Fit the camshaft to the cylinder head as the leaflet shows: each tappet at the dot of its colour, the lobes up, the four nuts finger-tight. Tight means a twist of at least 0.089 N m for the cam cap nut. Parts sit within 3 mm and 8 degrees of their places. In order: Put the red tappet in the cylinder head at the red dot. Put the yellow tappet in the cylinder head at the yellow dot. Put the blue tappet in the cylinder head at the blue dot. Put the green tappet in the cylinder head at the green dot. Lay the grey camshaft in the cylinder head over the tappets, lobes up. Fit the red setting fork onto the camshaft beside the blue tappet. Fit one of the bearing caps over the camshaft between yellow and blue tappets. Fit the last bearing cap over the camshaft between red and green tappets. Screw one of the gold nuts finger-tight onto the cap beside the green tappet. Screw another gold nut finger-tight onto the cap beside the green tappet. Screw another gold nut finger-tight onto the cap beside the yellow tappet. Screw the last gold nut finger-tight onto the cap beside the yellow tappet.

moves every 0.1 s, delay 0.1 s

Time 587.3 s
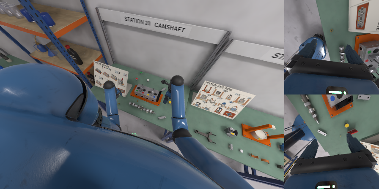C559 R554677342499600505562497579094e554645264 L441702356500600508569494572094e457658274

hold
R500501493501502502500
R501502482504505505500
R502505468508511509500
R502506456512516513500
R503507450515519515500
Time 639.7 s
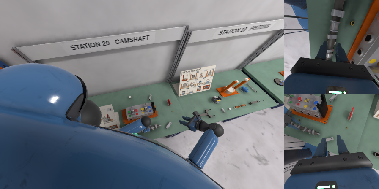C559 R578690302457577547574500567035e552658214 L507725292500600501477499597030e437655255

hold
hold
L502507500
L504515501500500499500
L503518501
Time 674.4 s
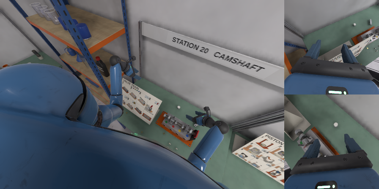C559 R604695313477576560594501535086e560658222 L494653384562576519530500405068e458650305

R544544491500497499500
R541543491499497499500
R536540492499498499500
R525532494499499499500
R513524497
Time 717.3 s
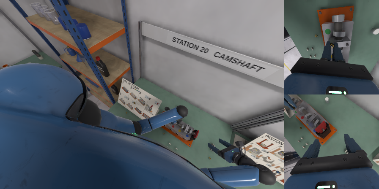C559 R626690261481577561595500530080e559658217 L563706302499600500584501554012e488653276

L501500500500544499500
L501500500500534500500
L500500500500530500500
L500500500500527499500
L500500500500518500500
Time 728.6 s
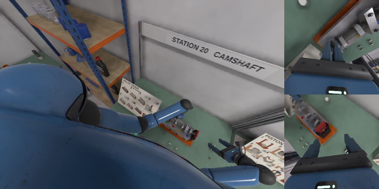C559 R626690261481577561595500530080e559658217 L571704313500600500504500400012e497648282

L499503500
L500502500
hold
hold
L500500500500524500500
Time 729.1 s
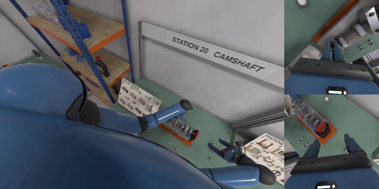C559 R626690261481577561595500530080e559658217 L571705313500600500504500400012e497648282

L500500500500547500500
L500500500500555500500
L500500500500556500500
L500500500500556500500
L500500500500556500500
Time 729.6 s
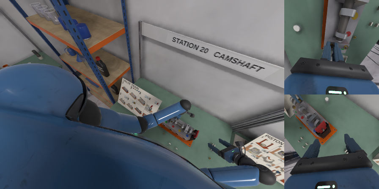C559 R626690261481577561595500530080e559658217 L570705312500600500432500426012e497648282

L500500500500556500500
L500500500500556500500
L500500500500556500500
L500501500500556500500
L500501500500556500500
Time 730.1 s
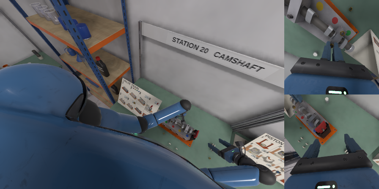C559 R626690261481577561595500530080e559658217 L570705312500600499403500524012e497648282

L500501500500556500500
L500501500500556500500
L500501500500556500500
L500501500500556499500
L500501500500557499500
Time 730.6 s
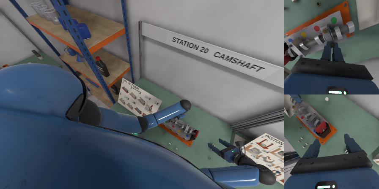C559 R626690261481577561595500530080e559658217 L570705312499600500475500597012e497648282

L500501500500556500500
L500501500501556500500
L500501500501556500500
L500501500500556500500
L500501500500556500500
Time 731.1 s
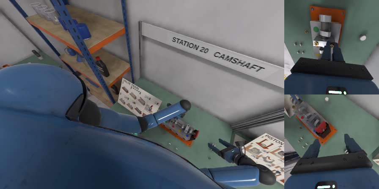C559 R626690261481577561595500530080e559658217 L570705313500600500573500568012e497648282

L500501500500556500500
L500501500500556500500
L500501500500556500500
L500501500500556500500
L500501500500553500510
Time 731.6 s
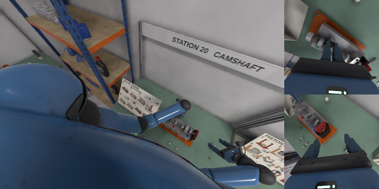C559 R626690261481577561595500530080e559658217 L570705313500600500595500469012e497648282

L500501500500533500507
hold
hold
hold
L500500500
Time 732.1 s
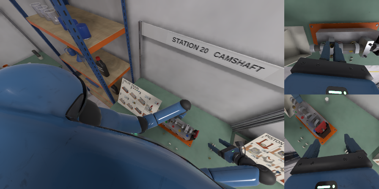C559 R626690261481577561595500530080e559658217 L571705313500600500568500426022e497648282

L500499500500496500500
L500499500500476500500
L500499500500454500500
L500499500500445500500
L500500499500444500500
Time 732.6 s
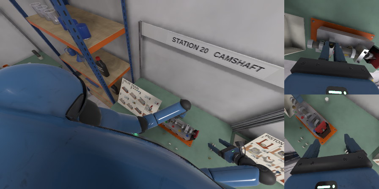C559 R626690261481577561595500530080e559658217 L571705313500600500590500455019e497648282

L499500499500443500500
L499499500500443500500
L500499500500443500500
L500500500500443500500
L500500500500443500500
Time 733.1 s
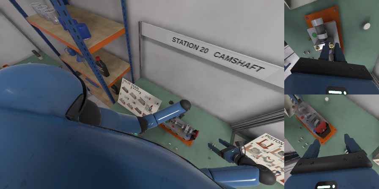C559 R626690261481577561595500530080e559658217 L570705313500600500581500559019e496648282

L500500500500443500500
L500499500500443500500
L500499500500443500500
L500500500499443500500
L499500500499443500500
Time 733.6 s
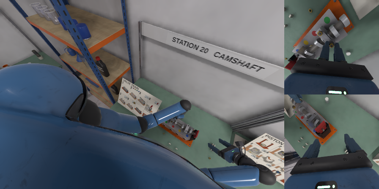C559 R626690261481577561595500530080e559658217 L570705313500600500485500599019e497648282

L499500500500443500500
L500500499500443500500
L500500499500443500500
L500499500500443500500
L500499500500444500500
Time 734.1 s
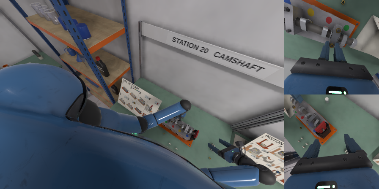C559 R626690261481577561595500530080e559658217 L570705312500600500405500533019e497648282

L500500500500443500500
L500500500500443500500
L500500500500443499500
L500500500500443499500
L499500500500447500481
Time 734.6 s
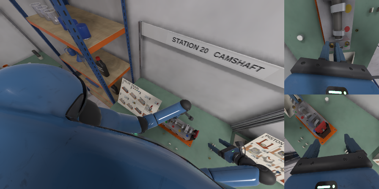C559 R626690261481577561595500530080e559658217 L570705312500600500427500431019e497648282

L500499500500468500500
L500499500500489500500
hold
L500500500
hold
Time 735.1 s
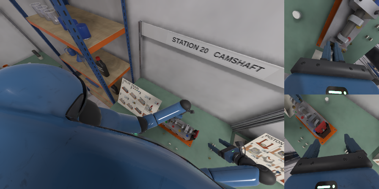C559 R626690261481577561595500530080e559658217 L570705312500600500470500405012e496648282

L500500500500504500500
L500500500500524500500
L500500500500546500500
L500500500500555500500
L500500500500557500500
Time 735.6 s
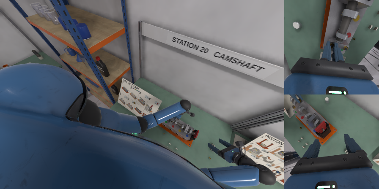C559 R626690261481577561595500530080e559658217 L570705312500600500438500421012e497648282

L500500500500557500500
L500500500500557500500
L500500500500557500500
L500500500500557500500
L500500500500557500500
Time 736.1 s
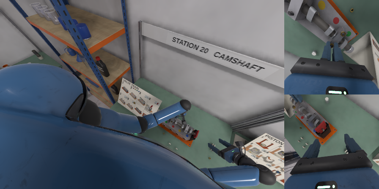C559 R626690261481577561595500530080e559658217 L570705312500600500402500519012e497648282

L500500500500557500500
L500500500500557500500
L500500500500557500500
L500500500500557500500
L500500500500557500500
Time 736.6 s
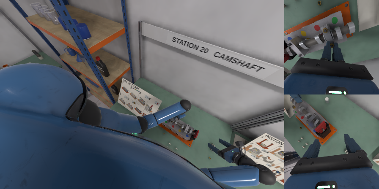C559 R626690261481577561595500530080e559658217 L570705312499600500471500596012e497648282

L501500500500557499500
L501500500500557499500
L501500500500557500500
L500500500501557500500
L500500500500557499500
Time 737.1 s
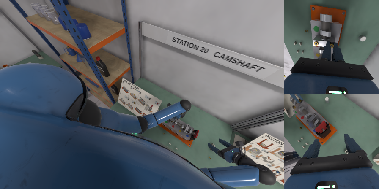C559 R626690261481577561595500530080e559658217 L571705313499600500572501570012e497648282

L500500500500557500500
L500500500500557500500
L500500500500557500500
L500500500500557499500
L500500500500553500500
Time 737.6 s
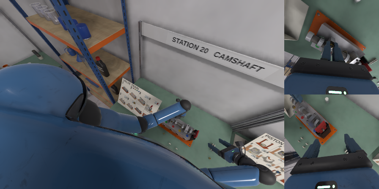C559 R626690261481577561595500530080e559658217 L570705313500600500595500469012e497648282

L500500500500533500500
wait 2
L500500500500500500500
L500500500500500500510
L500500500500500500508
hold
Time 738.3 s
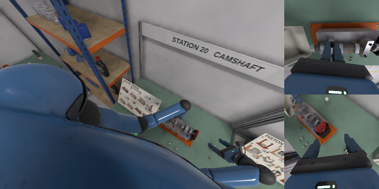C559 R626690261481577561595500530080e559658217 L570705313500600500568500426012e497648282

hold
hold
hold
L500500500500496500500
L500500500500476500500
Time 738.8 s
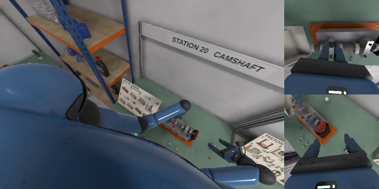C559 R626690261481577561595500530080e559658217 L570705313500600500568500427020e497648282

L500500500500454500500
L500500500500445500500
L500500500500444500500
L500500500500443500500
L500500499500443500500
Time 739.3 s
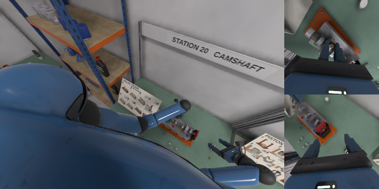C559 R626690261481577561595500530080e559658217 L571705313500600500600500507020e497648282

L499499499500443500500
L499499500500443500500
L500500500500443500500
L500500500500443500500
L500500500500443500500
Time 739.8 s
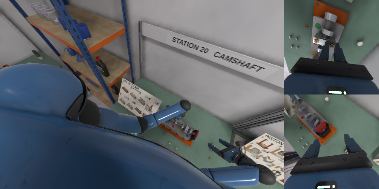C559 R626690261481577561595500530080e559658217 L570705312500600500539500592020e496648282

L500500500500443500500
L500499500500443500500
L500499500499443500500
L500500500499443500500
L500500500500443500500
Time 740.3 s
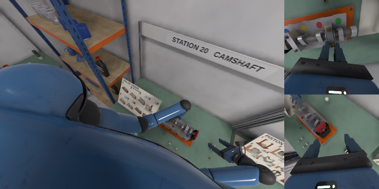C559 R626690261481577561595500530080e559658217 L570705313500600500436500577020e497648282

L500500500500443500500
L499500500500443500500
L499500500500443500500
L500499500500444500500
L500499500500444500500
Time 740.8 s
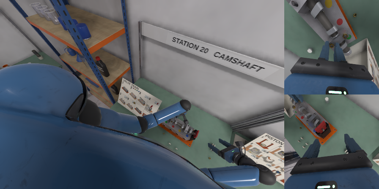C559 R626690261481577561595500530080e559658217 L570705313500600500402499479020e497648282

L500500500500443500500
L500500500500443500500
L500500500500447500480
L500500499500467500500
L500500499500489500500
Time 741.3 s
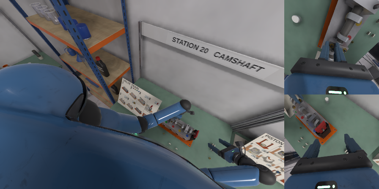C559 R626690261481577561595500530080e559658217 L570705313500600499466499406020e497648282

hold
L500499500500504499500
L500499500500522499500
L500500500500542500500
L500500500500551500500
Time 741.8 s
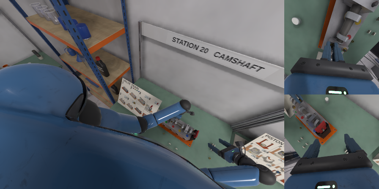C559 R626690261481577561595500530080e559658217 L570705312500600499449499414012e496648282

L500500500500553500500
L500500500500553500500
L500500500500552500500
L500500500501552500500
L500500500501553500500
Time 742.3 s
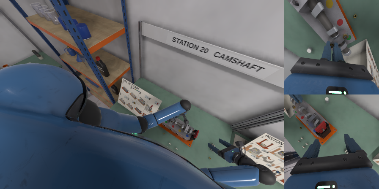C559 R626690261481577561595500530080e559658217 L570706312499600499400499497012e497648282

L500500501500553500500
L500500501500552500500
L501500500500552500500
L501500500500553500500
L501500500500553500500
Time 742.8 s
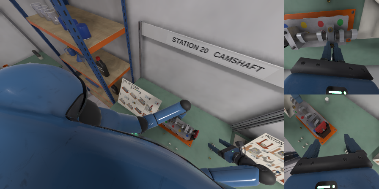C559 R626690261481577561595500530080e559658217 L570706313499600500436500577012e497648282

L501500500500552500500
L501500500500552500500
L501500500500553499500
L501500500500553499500
L501500500500553500500
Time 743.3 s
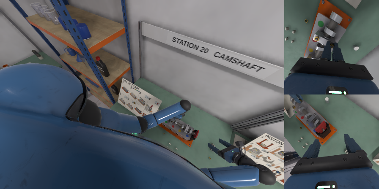C559 R626690261481577561595500530080e559658217 L570706313500600500541500591012e497648282

L501500500500553500500
L501500500500552500500
L501500500500552499500
L501500499500553499500
L501500499500553500500
